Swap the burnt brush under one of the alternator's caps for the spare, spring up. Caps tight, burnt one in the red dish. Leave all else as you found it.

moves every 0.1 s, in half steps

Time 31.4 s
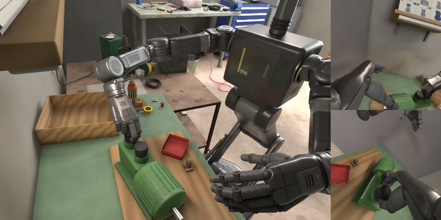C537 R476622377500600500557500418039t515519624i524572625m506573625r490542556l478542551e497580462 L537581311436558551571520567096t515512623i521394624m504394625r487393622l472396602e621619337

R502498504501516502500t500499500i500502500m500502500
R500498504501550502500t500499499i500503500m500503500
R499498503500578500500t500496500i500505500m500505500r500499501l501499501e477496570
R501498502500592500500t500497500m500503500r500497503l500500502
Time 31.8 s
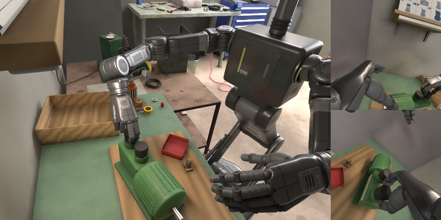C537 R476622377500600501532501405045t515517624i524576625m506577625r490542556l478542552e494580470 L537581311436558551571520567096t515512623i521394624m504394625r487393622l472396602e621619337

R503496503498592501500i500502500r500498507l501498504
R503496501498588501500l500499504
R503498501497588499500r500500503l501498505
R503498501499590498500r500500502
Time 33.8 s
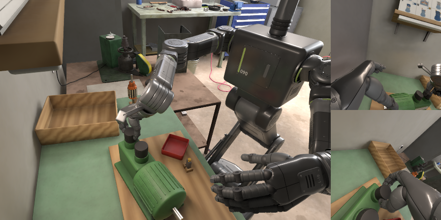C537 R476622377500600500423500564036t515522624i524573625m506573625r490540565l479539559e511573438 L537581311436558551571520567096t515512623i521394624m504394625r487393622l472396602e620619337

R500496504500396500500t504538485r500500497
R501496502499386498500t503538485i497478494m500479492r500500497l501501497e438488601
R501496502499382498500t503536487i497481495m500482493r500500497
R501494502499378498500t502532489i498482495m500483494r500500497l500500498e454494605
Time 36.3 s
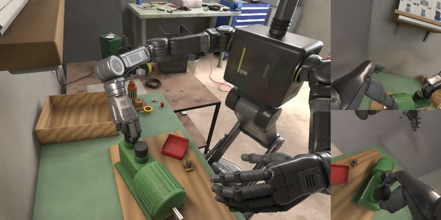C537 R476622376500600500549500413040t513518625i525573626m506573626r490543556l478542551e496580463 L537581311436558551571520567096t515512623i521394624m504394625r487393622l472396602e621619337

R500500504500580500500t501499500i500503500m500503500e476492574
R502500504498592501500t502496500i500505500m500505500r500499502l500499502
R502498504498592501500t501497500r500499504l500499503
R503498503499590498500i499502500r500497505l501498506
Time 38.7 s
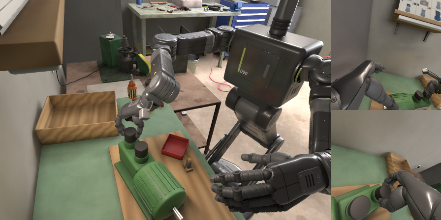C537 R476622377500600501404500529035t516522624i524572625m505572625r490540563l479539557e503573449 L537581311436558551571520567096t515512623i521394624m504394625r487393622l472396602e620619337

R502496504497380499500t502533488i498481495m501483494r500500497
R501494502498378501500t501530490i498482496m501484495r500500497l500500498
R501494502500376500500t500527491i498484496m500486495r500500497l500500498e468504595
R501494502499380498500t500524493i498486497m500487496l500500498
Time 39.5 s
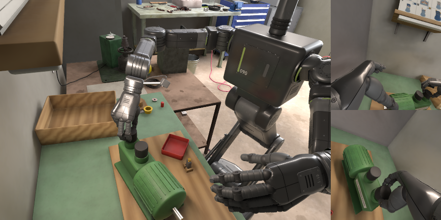C537 R476622377500600501476501403036t515522624i524572626m506572625r490541557l479540552e492574478 L537581311436558551571520567096t515512623i521394624m504394625r487393622l472396602e621619338

R501494502499410498500t501520495i498488497m500488496
R501492502499410498500t502521495r500502499l500501499
R501492502497406499500t502522494i498487497
R501492502497410499500t502523494m500488496
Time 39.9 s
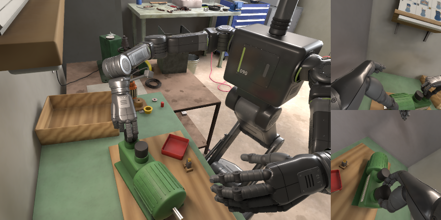C537 R476622377500600500538500408036t516521624i524572626m506572625r490543556l478541551e494579471 L537581311436558551571520567096t515512623i521394624m504394625r487393622l472396602e621619338

R503492503498434501500t501524493
R503492503500460500500m500488496
R503492503500480500500
hold
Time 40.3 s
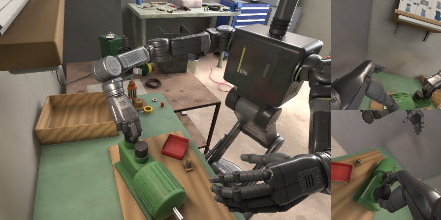C537 R476622377500600500560500420035t515521624i524571626m506572625r490543556l478541551e497579460 L537581311436558551571520567096t515512623i521394624m504394625r487393622l472396602e621619338

hold
R503496503t501522494i499488497m500489497
R502498504501504502500t500510498i499495499m500495499
R502498504500514500500t501500500i500501500m500501500
R502498504500528500500t500499500
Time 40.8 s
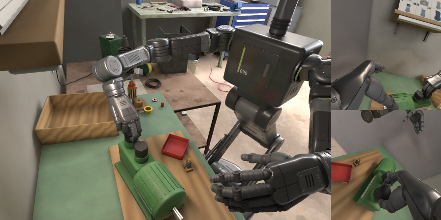C537 R476622377500600500558500418038t515520624i524572626m506572625r490543556l478541551e497580461 L537581311436558551571520567096t515512623i521394624m504394625r487393622l472396602e621619338

R502500504500556500500t501499500i500502500m500502500
R501500502501580502500t501499500i500503500m500502500e477496572
R502500504500590500500t501497500i500504500m500504500
R502498504498592501500t501496500i500505500m500505500r500498503l500499504
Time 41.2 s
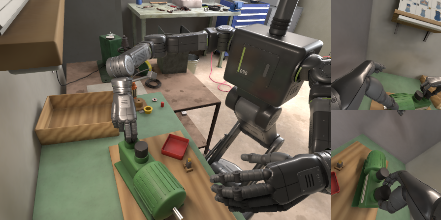C537 R476622377499600501514501401043t515517625i524575626m506575625r490543556l478541551e493579474 L537581311436558551571520567096t515512623i521394624m504394625r487393622l472396602e621619338

R501498502497592499500t500497500m500503500r500498506l500499503
R503498501497592499500t500499500i500501500r500498506l501498505
R503496501499594498500r500500502l500500503
R501498502500596500500t500501500r500500502l500500503
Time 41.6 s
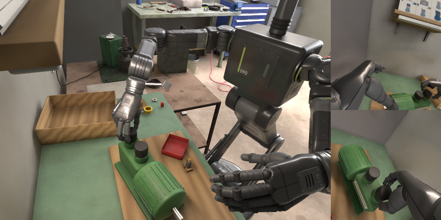C537 R477622377500600500453500412049t515515625i524578626m506578626r490541562l478540556e492574478 L537581311436558551571520567096t515512623i521394624m504394625r487393622l472396602e621619338

R500496500500608500500r500500502l500500503
R500498500500616500500l500500502
R500496500500622500500r500500502l501500501e530490404
R501498502501620502500r500500502l501500501
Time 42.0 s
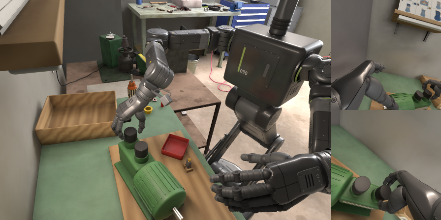C537 R476622377500600500405500469048t515515625i524578626m506578626r490541564l478540558e495573465 L537581311436558551571520567096t515512623i521394624m504394625r487393622l472396602e621619337

R501498502503624501500
R503498503502620499500l500499501e562506388
R504500505501610497500
R502498504500600500500t500501500i500499500m500499500
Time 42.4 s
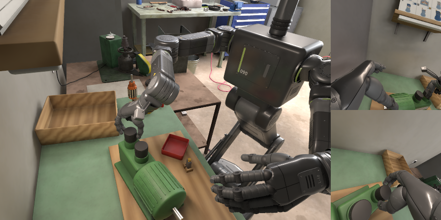C537 R476622376500600500412500547048t515516625i524578626m506578626r490541566l479539560e506573444 L537581311436558551571520567096t515512623i521394624m504394625r487393622l472396602e621619337

R502500506500580500500t500505500i500494500m500495500
R502498506500554500500m500495500
R502498506500522500500t500505500i500494500m500495500
R502498504500492500500t500504500i500499500m500494500
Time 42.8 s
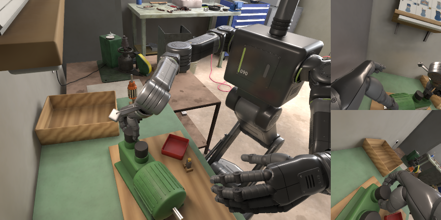C537 R476622377500600500438500578040t515519625i524574626m506574626r490541566l478539560e516574432 L537581311436558551571520567096t515512623i521394624m504394625r487393622l472396602e620619337

R502498504500460500500t501509498i499494498m500495498l501500499
R502498504500430500500t502525493i498486496m500488495r500500497l501500498e441492563
R502498504500412500500t502529491i498483496m500486495l501500497
R501496502500396500500t501527492i498485497m500488496r500500497
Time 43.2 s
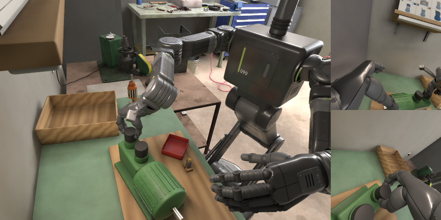C537 R476622377500600500416500554036t516521624i524573625m506572625r490541564l479539558e506573444 L537581311436558551571520567096t515512623i521394624m504394625r487393622l472396602e621619338

R501494502500386500500t501527492i498484496m500487496r500500497l501500497
R501494502499380498500t501526492r500500497e446492606
R501494502499380498500t501527492i498484496r500500497l500500498
R501494502500380500500r500500497l500500498
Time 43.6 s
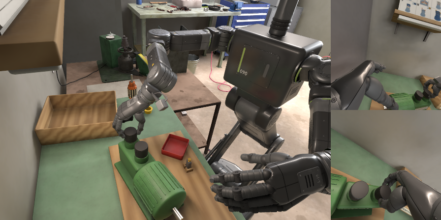C537 R476622377500600501405500469036t516521624i524572625m506572625r490540560l479539555e496572464 L537581311436558551571520567096t515512623i521394624m504394625r487393622l472396602e620619337

R503494503498382501500t501529491i498484496l500500498e477508581
R503494503497392499500t502531490i497483496m500486495r500501498l500501498e485500564
R503492501497404499500t502529491
R503492501499408498500t501527492i498484496m500487495r499501499l500501499
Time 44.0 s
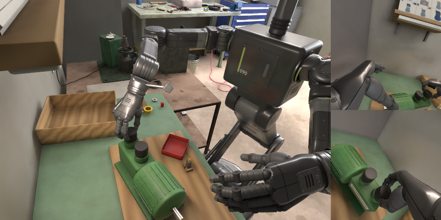C537 R476622377500600501452500412035t516522624i524572626m506572625r490541558l479540552e492573477 L537581311436558551571520567096t515512623i521394624m504394625r487393622l472396602e621619337

R503492501499410498500t501526492m500487496r499501499l500501499
R499498503500410500500m500488496
R500500500500408500500t502525493i497485497r500501499l500501499
R500498500500406500500r500501499
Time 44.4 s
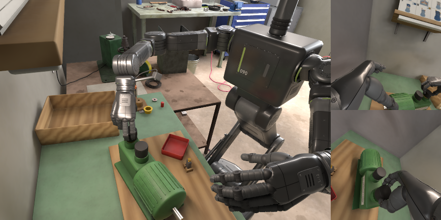C537 R476621377500600501512501401036t515522624i525572625m506572625r490542557l478541551e493578474 L537581311436558551571520567096t515512623i521394624m504394625r487393622l472396602e621619337

R503496501500408500500
R503496503498428501500
R503498503498456501500t502524494i498486497m500489497r500501500
R502496504500480500500t501523494m500490497
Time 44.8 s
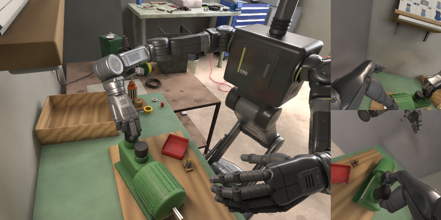C537 R477621377500600500558500418036t515521624i524572626m506572625r490543556l478541551e497579461 L537581311436558551571520567096t515512623i521394624m504394625r487393622l472396602e621619338

Rt501519495i499488497m500492497
Rt501516497i499490498m500494498
hold
Rt501518496m500492498
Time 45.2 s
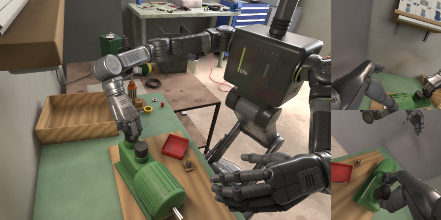C537 R477621377500600500560500420037t515520624i524572626m506572625r490543556l478541551e498579460 L537581311436558551571520567096t515512623i521394624m504394625r487393622l472396602e621619337

R501488502t501519496
R501474502
R501456502i498489498
R502446504
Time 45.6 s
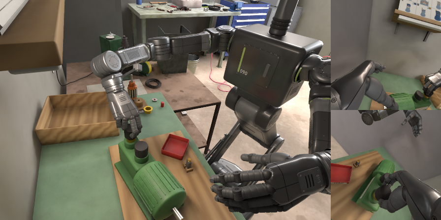C537 R476618376500600500560500420036t515521624i524572626m506572625r490543556l478541551e498577459 L537581311436558551571520567096t515512623i521394624m504394625r487393622l472396602e621619337

R502444504
R502452504
R502468504
hold
